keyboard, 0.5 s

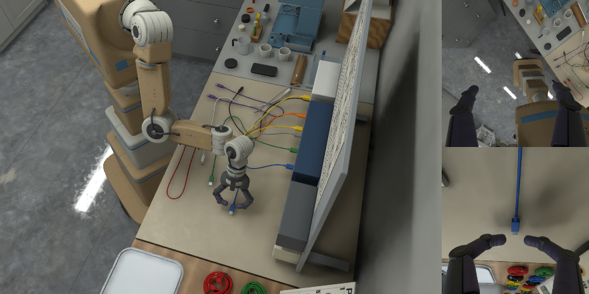R 5 1148 553, -9 93 -36, 97 0 -26, 27, tips 0 -22 130, 0 21 131. L -208 620 1438, 0 100 0, 58 0 -82, 126, tips 0 75 146, 0 -74 147. Base. Camera 1177, -2 82 57, 100 3 0

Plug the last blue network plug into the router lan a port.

R> a2 f30 w2 x11 thumb 0 6 0 index 0 -5 0
